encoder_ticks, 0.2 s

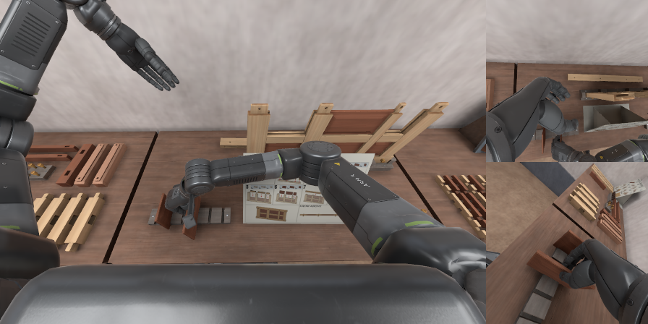R joints 64 -2 -94 99 58 -60 11, 248 192 119, 0 -10 -99, -2 99 -10, 5, tips 15 35 125, 20 55 126, 4 55 124, -13 54 121, -28 52 109. L joints 87 45 -57 80 97 -97 72, 509 200 438, -35 -67 -65, -78 -18 61, 50, tips 15 -14 125, 21 -79 126, 4 -79 126, -12 -80 122, -27 -82 109. Torso joints 390. Base. Head 0 55. Camera 64 1 672, 57 0 -82, 0 -100 0
2775,2029,980,3170,2705,1362,2178,5,15,35,125,20,55,126,4,55,124,-13,54,121,-28,52,109,3043,2561,1401,2954,3155,949,2862,50,15,-14,125,21,-79,126,4,-79,126,-12,-80,122,-27,-82,109,390,0,0,2048,2047,2673

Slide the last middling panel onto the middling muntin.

2786,2028,992,3182,2714,1348,2187,0,17,57,116,20,43,121,5,52,123,-12,52,120,-28,52,109,3043,2561,1401,2955,3155,949,2862,50,15,-14,125,21,-79,126,4,-79,125,-12,-80,122,-27,-82,109,390,0,0,2048,2047,2672
